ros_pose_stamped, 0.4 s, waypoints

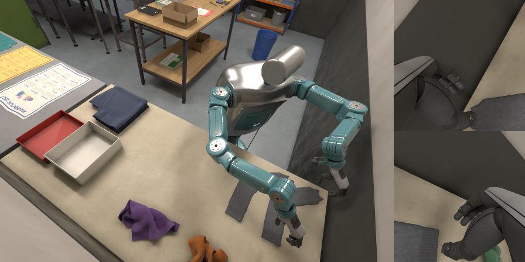R 742 -194 924, 0 0 -100, 95 31 0, 45, tips 15 17 124, 21 76 125, 4 77 125. L 651 87 923, 0 0 -100, -95 -31 0, 45, tips 15 -17 124, 21 -77 125, 4 -77 125. Base. Camera 752 -605 1684, -57 24 -79, 30 95 7
right_pose: {position: {x: 0.7419, y: -0.1937, z: 0.9239}, orientation: {x: -0.589, y: -0.808, z: -0.001, w: 0.001}}
right_gripper: {position: 0.0450}
right_thumb: {thumb_x: 0.0148, thumb_y: 0.0167, thumb_z: 0.1244}
right_index: {index_x: 0.0214, index_y: 0.0764, index_z: 0.1253}
right_middle: {middle_x: 0.0038, middle_y: 0.0770, middle_z: 0.1250}
left_pose: {position: {x: 0.6507, y: 0.0874, z: 0.9235}, orientation: {x: -0.809, y: 0.587, z: 0.001, w: 0.002}}
left_gripper: {position: 0.0449}
left_thumb: {thumb_x: 0.0148, thumb_y: -0.0170, thumb_z: 0.1238}
left_index: {index_x: 0.0212, index_y: -0.0770, index_z: 0.1253}
left_middle: {middle_x: 0.0040, middle_y: -0.0769, middle_z: 0.1252}
base: {forward: 0.0000, left: 0.0000, turn_left: 0.000}

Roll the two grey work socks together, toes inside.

right_pose: {position: {x: 0.7390, y: -0.1883, z: 0.8163}, orientation: {x: -0.588, y: -0.809, z: -0.007, w: -0.008}}
right_thumb: {thumb_x: 0.0149, thumb_y: 0.0165, thumb_z: 0.1244}
right_index: {index_x: 0.0213, index_y: 0.0763, index_z: 0.1253}
left_pose: {position: {x: 0.6474, y: 0.0950, z: 0.8153}, orientation: {x: -0.807, y: 0.591, z: -0.009, w: 0.010}}
left_gripper: {position: 0.0450}
left_thumb: {thumb_x: 0.0147, thumb_y: -0.0168, thumb_z: 0.1238}
left_index: {index_x: 0.0212, index_y: -0.0771, index_z: 0.1252}
left_middle: {middle_x: 0.0041, middle_y: -0.0769, middle_z: 0.1252}
